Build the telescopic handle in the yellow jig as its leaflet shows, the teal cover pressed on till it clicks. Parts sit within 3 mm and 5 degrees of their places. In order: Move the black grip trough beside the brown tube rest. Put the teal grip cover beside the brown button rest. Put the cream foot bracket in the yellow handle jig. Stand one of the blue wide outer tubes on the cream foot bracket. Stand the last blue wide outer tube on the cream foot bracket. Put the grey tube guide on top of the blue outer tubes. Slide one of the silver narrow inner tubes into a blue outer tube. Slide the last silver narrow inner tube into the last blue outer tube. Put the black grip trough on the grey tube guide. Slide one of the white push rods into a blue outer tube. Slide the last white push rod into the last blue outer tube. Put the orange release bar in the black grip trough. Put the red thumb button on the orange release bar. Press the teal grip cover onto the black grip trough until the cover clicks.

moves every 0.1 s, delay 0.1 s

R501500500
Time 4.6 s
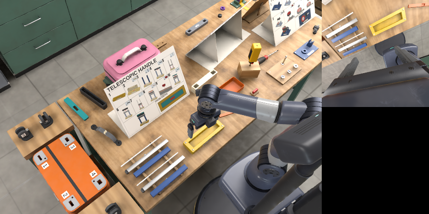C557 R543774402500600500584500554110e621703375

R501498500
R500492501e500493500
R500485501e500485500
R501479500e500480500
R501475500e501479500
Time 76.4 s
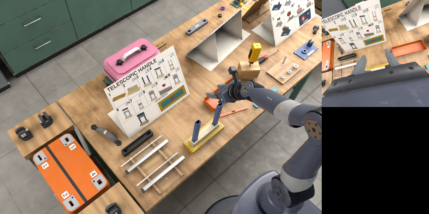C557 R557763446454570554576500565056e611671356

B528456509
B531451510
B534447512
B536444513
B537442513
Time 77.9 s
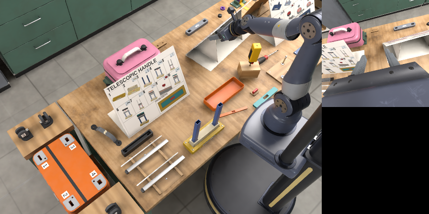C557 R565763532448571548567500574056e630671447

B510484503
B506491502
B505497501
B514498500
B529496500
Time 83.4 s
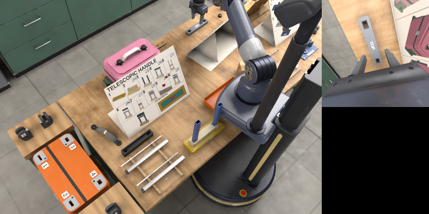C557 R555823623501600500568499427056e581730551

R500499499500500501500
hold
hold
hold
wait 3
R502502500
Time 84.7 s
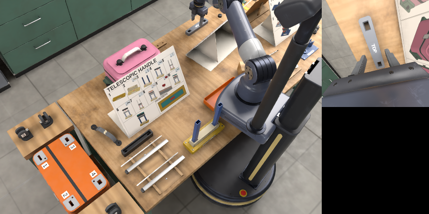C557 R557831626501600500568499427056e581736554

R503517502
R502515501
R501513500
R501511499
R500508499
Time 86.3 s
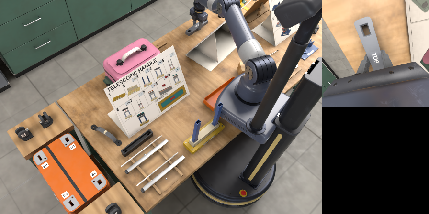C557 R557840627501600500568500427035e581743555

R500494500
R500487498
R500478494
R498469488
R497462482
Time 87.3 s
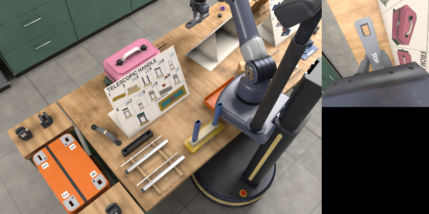C557 R554806608500600501568500427035e582708539

R495453464
R495453463
R495453464
R494452464
R494452464
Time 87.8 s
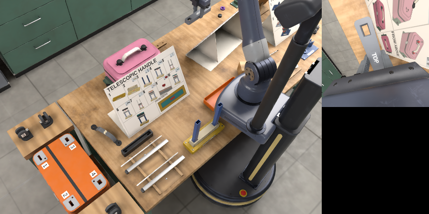C557 R551779586500600501568500427035e585688520

R495455466
R496462470
R497469476
R499479484
R499488491
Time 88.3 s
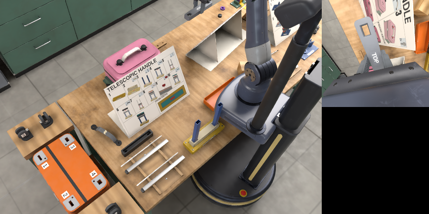C557 R549763574500600500568500427035e590679505

hold
hold
hold
R501499500
B499500500
B491500495
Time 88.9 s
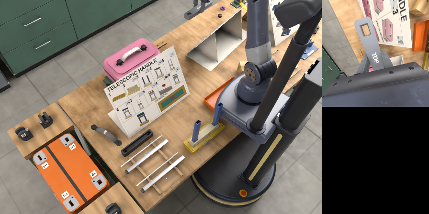C557 R549762573500600500568500427035e590679504

B478499488
B463498480
B451498474
B446498471
B444498469
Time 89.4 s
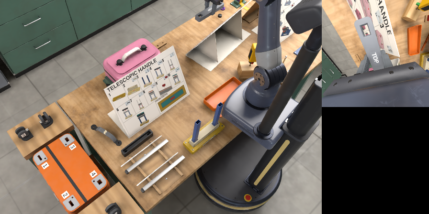C557 R570762566500600500563500422035e610679493

B449498472
B457499476
B470499483
B485500492
B495502498
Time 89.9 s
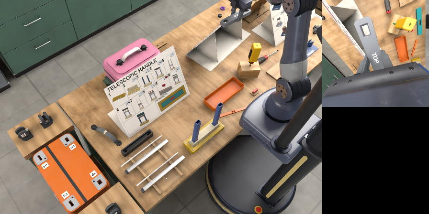C557 R597761555500600500556500417035e627679482

B495508500
B490516500
B484524500
B479530500
B475535500
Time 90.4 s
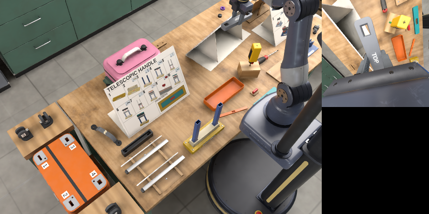C557 R594762547500600500556500417035e624679470

B472541499
B469546499
B465550499
B462554499
B462556499
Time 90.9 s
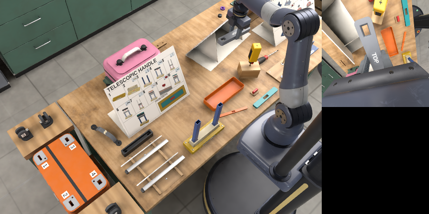C557 R587762518500600500556500417035e616679440

B461557499
B460558499
B461557499
B462556498
B463553499
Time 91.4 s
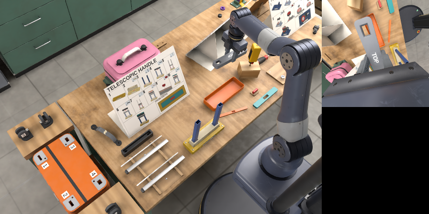C557 R578762481500600500555500417035e606679404

B465549499
B468546499
B471542499
B476536499
B479530499
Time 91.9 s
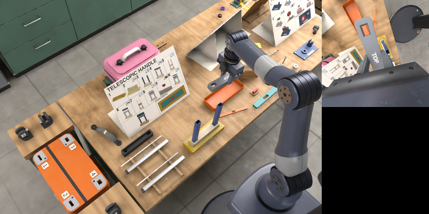C557 R570762450500600500555500416035e599679376

B484523500
B489516500
B494509500
hold
hold
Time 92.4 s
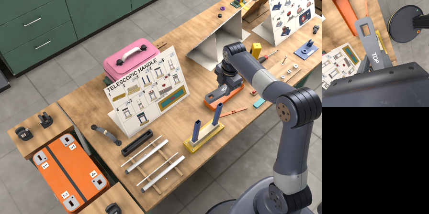C557 R567762441500600500555500416035e596679367

hold
hold
hold
R498502492500499500500
R495505484500498500500
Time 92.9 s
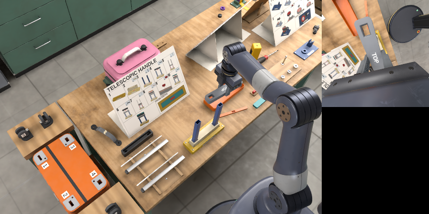C557 R567762440500600500555500417035e597679366

R491509472500496500500
R487513461500495500500
R486515455500494500500
R488515457500494500500
R492511467500496500500
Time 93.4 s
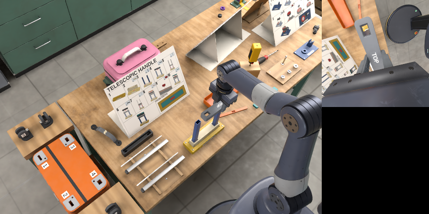C557 R560770421501600501563500422035e597675355

R496507479500497500500
R499503490
R500501497
hold
hold
hold
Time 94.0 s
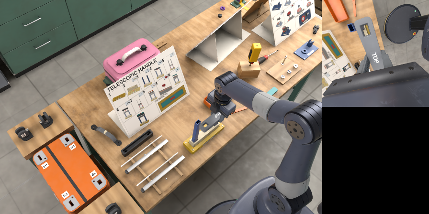C557 R559772415501600501565500424035e598674352

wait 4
R500501503
R498503507
R496505513
R494507518
R493510521
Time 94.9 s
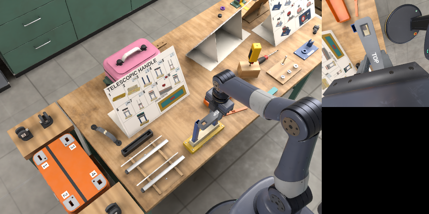C557 R557774420501600500565500424035e595676357

R493512521500500501500
R494512518
R496512513
R498511508
R500510503
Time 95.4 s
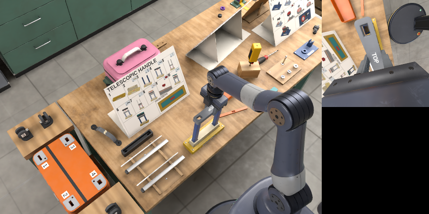C557 R554781429500600500565500424035e590680366

R500510500
R500510500
R501508500
R501508499
R501507499
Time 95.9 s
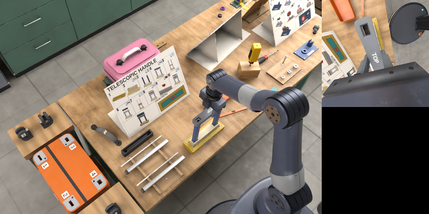C557 R554787429500600500565500424035e589682369

R501506499
R501503499
R501502500
hold
hold
hold
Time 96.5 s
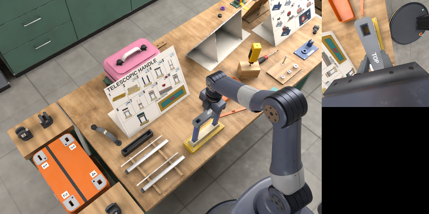C557 R554788429500600500565500424035e588682370

R500502499500500500513
hold
R501501500
hold
R501497500
R500493500
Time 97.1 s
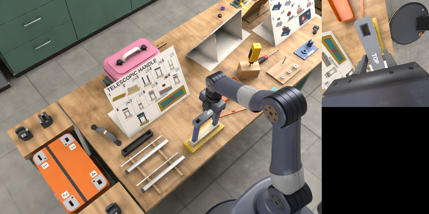C557 R554788429500600500565500424048e588682370

R498487498
R493482493
R485479487
R476477479
R467483472
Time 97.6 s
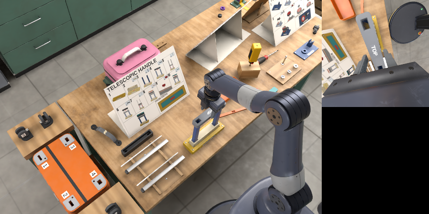C557 R549780425500600500565500424048e589679363

R460492465
R460506463
R463520464
R470535468499501501500
R477546472
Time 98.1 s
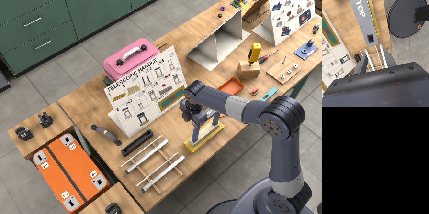C557 R529782407501600501565500424048e579681359

R484554477
R491558481
R496557485
R499549488
R501539491
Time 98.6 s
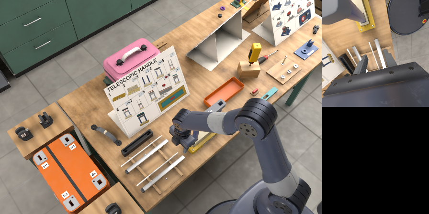C557 R522812396500600500564500423048e564691365

R502526494
R503514497
R502505499
hold
hold
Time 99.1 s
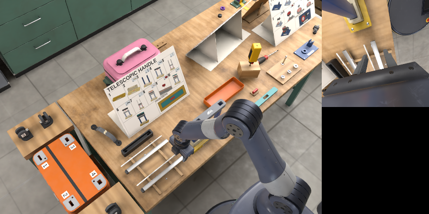C557 R522822394500600500564500423048e561695367

hold
R501503500500500500483
R502508501
R502515502
R502520503
R503523502
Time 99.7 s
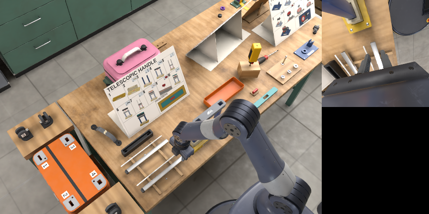C557 R522827395500600500564500423031e558698369

R503523502
R502520501
R501515500
R501510499
R501505499
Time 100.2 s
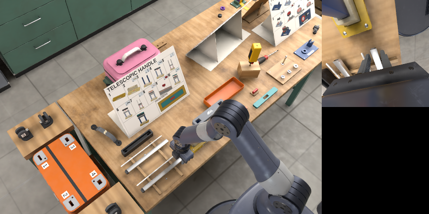C557 R523838396500600500564500423031e553705373

R501502499
hold
R501500500
hold
R501499500500500500469
hold
